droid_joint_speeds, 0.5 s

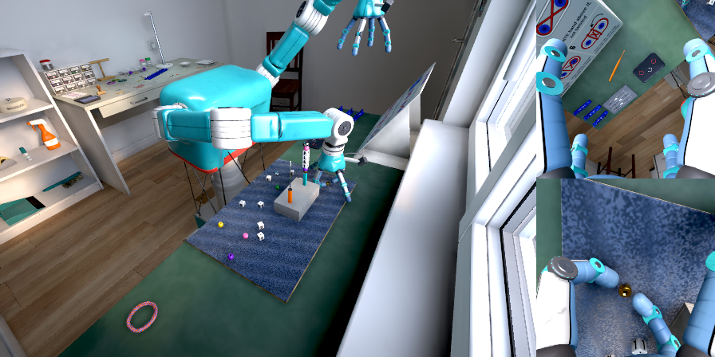R joints 111 36 -92 76 -72 79 1, 552 -76 7, 0 0 -100, -51 -86 0, 22, tips 0 -18 110, 96 0 108, 0 17 111, -96 0 108. L joints 149 35 -117 35 -37 116 -62, 521 162 369, 0 0 -100, 0 -100 0, 126, tips 0 73 123, 73 0 123, 0 -73 123, -73 0 123. Torso joints 202. Base. Camera 767 -691 514, -48 64 -60, 82 57 -5

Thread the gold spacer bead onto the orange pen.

[0.00, 0.00, 0.00, 0.00, 0.00, 0.00, 0.00, 0.94, 0.000, 0.016, 0.000, 0.000, 0.000, 0.000, 0.000, -0.016, -0.001, 0.000, 0.000, 0.000, 0.00, 0.00, 0.00, 0.00, 0.00, 0.00, 0.00, 0.00, 0.000, 0.000, 0.000, 0.000, 0.000, 0.000, 0.000, 0.000, 0.000, 0.000, 0.000, 0.000, 0.000, 0.000, 0.000, 0.000]
